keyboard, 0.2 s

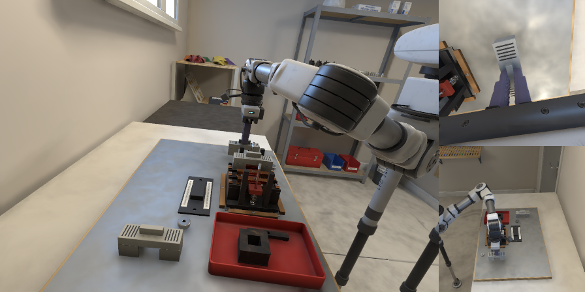R 114 258 715, 0 100 0, 3 0 100, 9. Base. Camera 364, 4 38 93, 99 -10 0

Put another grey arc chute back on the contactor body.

> d1 r41 s17 x9
